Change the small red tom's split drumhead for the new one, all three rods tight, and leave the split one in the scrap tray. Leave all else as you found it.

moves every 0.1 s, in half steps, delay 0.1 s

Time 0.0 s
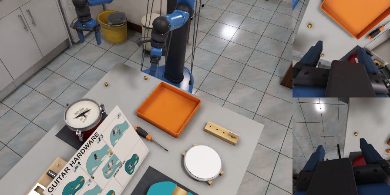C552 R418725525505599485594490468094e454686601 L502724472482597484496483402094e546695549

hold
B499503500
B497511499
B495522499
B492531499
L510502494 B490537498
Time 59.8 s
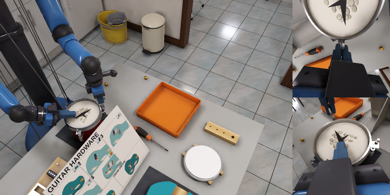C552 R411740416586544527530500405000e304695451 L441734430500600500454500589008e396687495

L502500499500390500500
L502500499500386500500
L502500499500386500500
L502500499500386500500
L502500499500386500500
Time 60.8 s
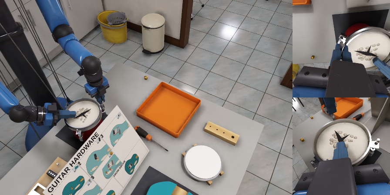C552 R412740416586544527530500405000e304695451 L441734430500600500443500418008e396687495

L500500500500386500500
L502500499501386502500
L502500499501386502500
L500500500500386500500
L500500500500386500500
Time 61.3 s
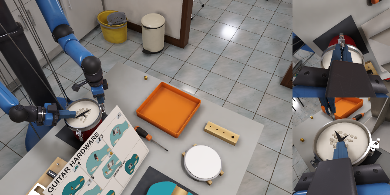C552 R411740416586544527530500405000e304695451 L441734430500600500555500417008e396687495

L502500499500386500500
L502500499500386500500
L502500499500386500500
L502500499500386500500
L502500499502394499500
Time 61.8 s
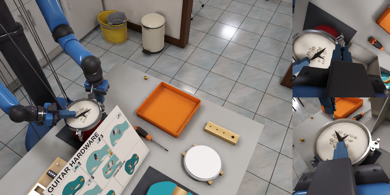C552 R411740416586544527530500405000e304695451 L441734430500600500600500509008e396687495

L502492499502434499500
L502484499500484500500
L502488499500544500500
L502498499500590500500
L501502497500610500500
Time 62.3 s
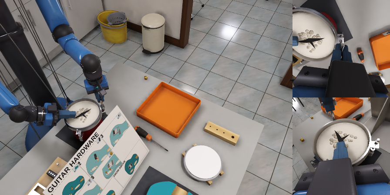C552 R411740416586544527530500405000e304695451 L441732430500600500600500504008e396687495

L499500498500614500500
L500500500500614500500
L502502499500614500500
L502502499501614502500
L502500499501614502500
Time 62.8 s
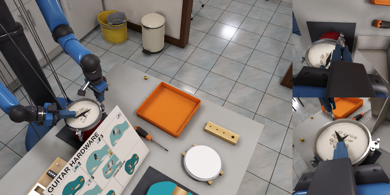C552 R411740416586544527530500405000e304695451 L441732430500600500550500413008e396687495

L502500499500614500500
L501500497500614500500
L501500497500614500500
L502500499500614500500
L502502499500614500500
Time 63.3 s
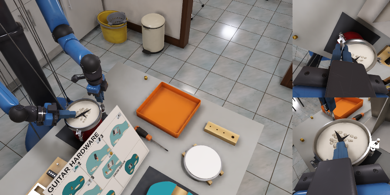C552 R411740416586544527530500405000e304695451 L441732430500600500456500410008e396687495

L502502499500614500500
L500500500500614500500
L500500500500614500500
L501500497500614500500
L501500497500614500500
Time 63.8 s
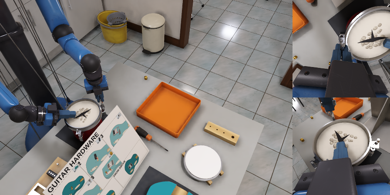C552 R411740416586544527530500405000e304695451 L441732430500600500400500497008e396687495

L502500499500614500500
L502502499500614500500
L502502499500614500500
L502502499500606500500
L502504499500566500500
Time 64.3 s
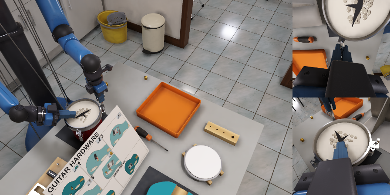C552 R411740416586544527530500405000e304695451 L441732430500600500458500591008e397686495

L500508500500524500500
L500512500
L501510497
L502508499
hold
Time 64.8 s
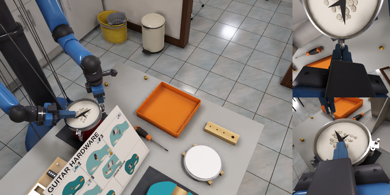C552 R411740416586544527530500405000e304695451 L441734430500600500468500595008e396687495

hold
hold
L502500499500452500500
L502500499502404499500
L502500499502388499500
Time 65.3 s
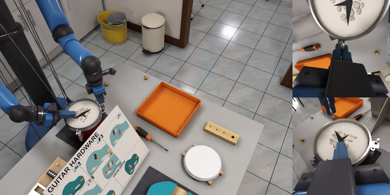C552 R411740416586544527530500405000e304695451 L441734430500600500437500577008e396687495

L502500499500386500500
L502500499500386500500
L502500499500386500500
L502500499500386500500
L502500499500386500500
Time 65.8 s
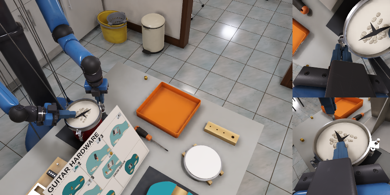C552 R411740416586544527530500405000e304695451 L441734430500600500405500470008e396687495

L502500499501386502500
L502500499501384502500
L500500500500384500500
L500500500500386500500
L500500500500386500500
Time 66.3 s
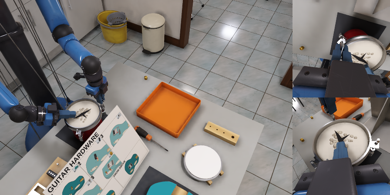C552 R412740416586544527530500405000e304695451 L441734430500600500472500404008e396687495

L502500499500386500500
L502500499500386500500
L502500499501386502500
L502500499500386500500
L500500500500386500500
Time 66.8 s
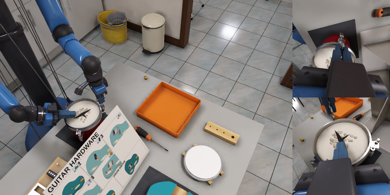C552 R411740416586544527530500405000e304695451 L441734430500600500579500438008e396687495

L502500499500386500500
L502500499500386500500
L502500499500386500500
L502500499502394499500
L502492499502434499500
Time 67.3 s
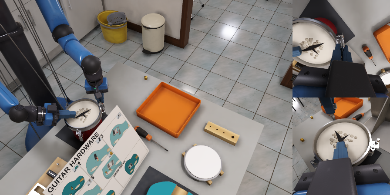C552 R411740416586544527530500405000e304695451 L441734430500600500594500534008e396687495

L502484499500484500500
L502488499500544500500
L502498499500592500500
L501502497500612500500
L499500498500614500500
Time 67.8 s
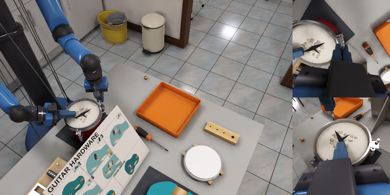C552 R411740416586544527530500405000e304695451 L441732430500600500598500482008e396687495

L500500500500614500500
L502502499501612502500
L502502499501614502500
L502500499500614500500
L502500499500614500500
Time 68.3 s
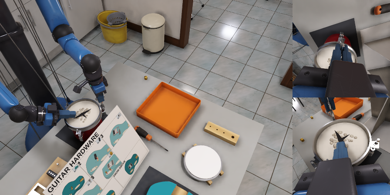C552 R411740416586544527530500405000e304695451 L441732430500600500520500402008e396687495

L501500497500614500500
L501500497500614500500
L502502499500614500500
L502502499500614500500
L500500500500614500500
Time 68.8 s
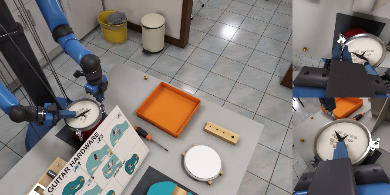C552 R411740416586544527530500405000e304695451 L441732430500600500422500437008e396687495

L500500500500614500500
L502500499500614500500
L501500497500614500500
L501500497500614500500
L502502499500614500500
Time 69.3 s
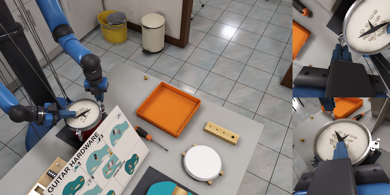C552 R411740416586544527530500405000e304695451 L441732430500600500408500539008e396687495

L502502499500616500500
L502500499500616500500
L502500499500606500500
L502506499500566500500
L500510500
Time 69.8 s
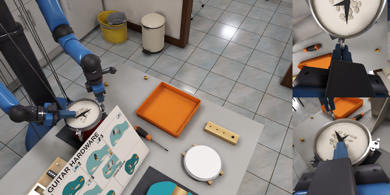C552 R411740416586544527530500405000e304695451 L441732430500600500466500594008e397686495

L500510500500504500500
L502510499
L502510499
hold
hold
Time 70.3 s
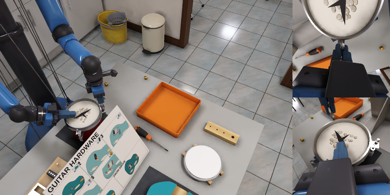C552 R411740416586544527530500405000e304695451 L441734430500600500468500595008e396687495

hold
L502500499502452499500
L502500499502404499500
L502500499500386500500
L502500499500386500500
L502500499500386500500
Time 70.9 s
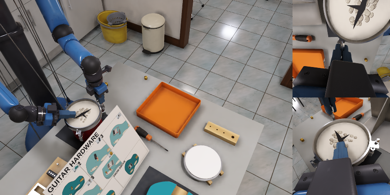C552 R411740416586544527530500405000e304695451 L441734430500600500410500544008e396687495

L502500499500386500500
L502500499500386500500
L502500499501386502500
L502500499501386502500
L502500499502386499500
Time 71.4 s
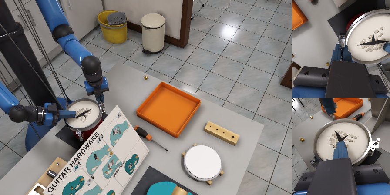C552 R411740416586544527530500405000e304695451 L441734430500600500413500450008e396687495

L500500500502386499500
L500500500500386500500
L500500500500384500500
L500500500500386500500
L502500499500386500500
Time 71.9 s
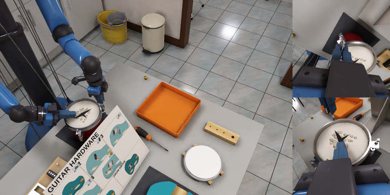C552 R412740416586544527530500405000e304695451 L441734430500600500504500400008e396687495

L502500499500386500500
L502500499500386500500
L502500499500386500500
L502500499500386500500
L502500499500386500500
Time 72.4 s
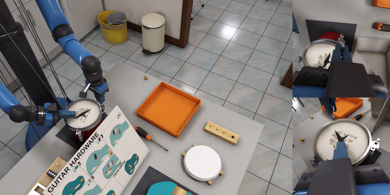C552 R411740416586544527530500405000e304695451 L441734430500600500590500456008e396687495

L502500499500384500500
L502498499500392500500
L502492499500434500500
L502484499502486499500
L502488499502546499500
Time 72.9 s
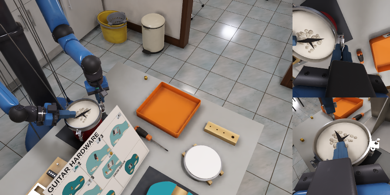C552 R411740416586544527530500405000e304695451 L441733430500600500593500537008e397686495

L501496497500592500500
L499502498500610500500
L502502499500612500500
L502502499500612500500
L502500499498614501500
